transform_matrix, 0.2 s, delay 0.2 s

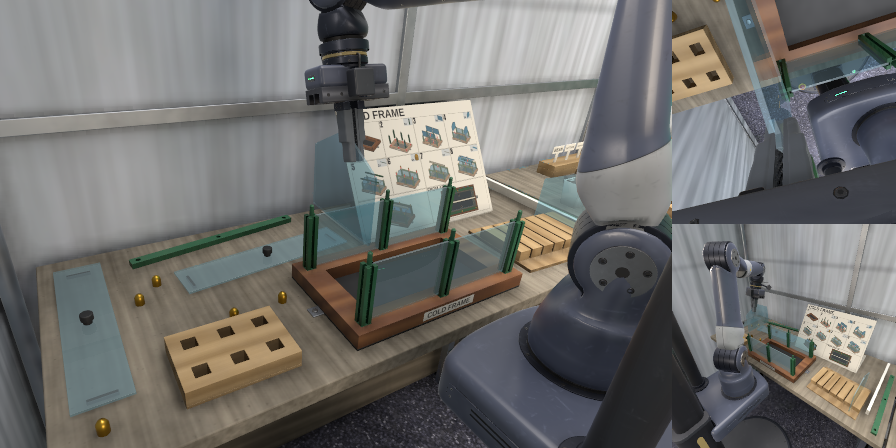R 363 203 295, -30 0 -95, 0 -100 0, 3. Base. Camera -154 569 504, 74 -49 -46, -53 -85 6
matrix: 0.954 -0.004 -0.299 0.363 -0.004 -1.000 0.000 0.203 -0.299 0.001 -0.954 0.295; gripper: 0.003
base: 0.000 0.000 0.000

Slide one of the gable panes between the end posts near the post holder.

matrix: 0.954 -0.004 -0.298 0.363 -0.004 -1.000 0.000 0.204 -0.298 0.001 -0.954 0.283; gripper: 0.000
